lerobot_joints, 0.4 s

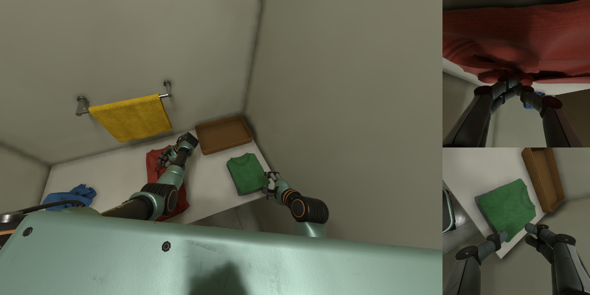R joints -36 -5 138 14 -66 -6, 359 -171 172, 60 25 -76, 80 -8 60, 28, tips 0 -23 145, 12 22 146, -12 22 146. L joints 23 -4 54 -51 -96 24, 466 369 55, -24 73 -64, -95 -31 0, 0, tips 0 4 144, 12 -2 147, -12 -8 147. Torso joints 842. Base. Head 5 57. Camera 122 6 790, 54 5 -84, 9 -100 0
{"right_j1.pos": -36.5, "right_j2.pos": -4.8, "right_j3.pos": 138.4, "right_j4.pos": 14.4, "right_j5.pos": -65.7, "right_j6.pos": -5.9, "right_grip.pos": 22, "right_thumb_x.pos": 0.0, "right_thumb_y.pos": -22.9, "right_thumb_z.pos": 145.5, "right_index_x.pos": 11.5, "right_index_y.pos": 22.0, "right_index_z.pos": 146.4, "right_middle_x.pos": -11.5, "right_middle_y.pos": 22.3, "right_middle_z.pos": 146.1, "left_j1.pos": 22.7, "left_j2.pos": -4.3, "left_j3.pos": 53.6, "left_j4.pos": -50.7, "left_j5.pos": -96.5, "left_j6.pos": 24.0, "left_grip.pos": 0, "left_thumb_x.pos": 0.0, "left_thumb_y.pos": 3.7, "left_thumb_z.pos": 144.3, "left_index_x.pos": 11.5, "left_index_y.pos": -2.5, "left_index_z.pos": 146.7, "left_middle_x.pos": -11.5, "left_middle_y.pos": -7.7, "left_middle_z.pos": 146.6, "t1.pos": 841.9, "forward.pos": 0.0, "left.pos": 0.0, "turn_left.pos": 0.0, "pan.pos": 5.0, "tilt.pos": 57.0}

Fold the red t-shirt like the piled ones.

{"right_j1.pos": -36.5, "right_j2.pos": -4.8, "right_j3.pos": 138.4, "right_j4.pos": 14.4, "right_j5.pos": -65.7, "right_j6.pos": -6.0, "right_grip.pos": 23, "right_thumb_x.pos": 0.0, "right_thumb_y.pos": -22.9, "right_thumb_z.pos": 145.5, "right_index_x.pos": 11.5, "right_index_y.pos": 22.1, "right_index_z.pos": 146.3, "right_middle_x.pos": -11.5, "right_middle_y.pos": 22.4, "right_middle_z.pos": 146.1, "left_j1.pos": 28.0, "left_j2.pos": -6.5, "left_j3.pos": 42.6, "left_j4.pos": -51.6, "left_j5.pos": -94.8, "left_j6.pos": 29.2, "left_grip.pos": 0, "left_thumb_x.pos": 0.0, "left_thumb_y.pos": -23.0, "left_thumb_z.pos": 125.7, "left_index_x.pos": 11.5, "left_index_y.pos": 21.3, "left_index_z.pos": 131.8, "left_middle_x.pos": -11.5, "left_middle_y.pos": 17.0, "left_middle_z.pos": 133.5, "t1.pos": 841.9, "forward.pos": 0.1, "left.pos": -0.1, "turn_left.pos": 0.0, "pan.pos": 5.0, "tilt.pos": 57.0}
